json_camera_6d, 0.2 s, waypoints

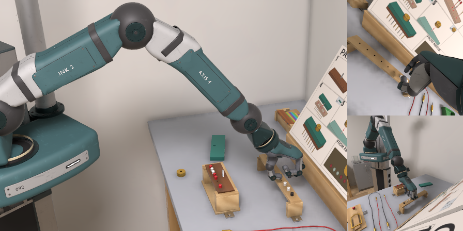R 293 170 1354, 6 90 44, 98 -14 15, 5, tips 17 32 106, 18 61 108, 6 43 74. Base. Camera 837, -6 -89 -44
{"arm": {"position": [0.293, 0.170, 1.354], "rotation": [-0.196, -0.423, 0.885, 0.979, -0.136, 0.152], "gripper": 0.005, "thumb": [0.017, 0.032, 0.106], "index": [0.018, 0.061, 0.108], "middle": [0.006, 0.043, 0.074]}, "base": [0.000, 0.000, 0.000]}

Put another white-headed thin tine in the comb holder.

{"arm": {"position": [0.296, 0.185, 1.360], "rotation": [-0.193, -0.421, 0.886, 0.979, -0.139, 0.147], "gripper": 0.005, "thumb": [0.017, 0.032, 0.106], "index": [0.018, 0.061, 0.107], "middle": [0.006, 0.044, 0.074]}, "base": [0.000, 0.000, 0.000]}
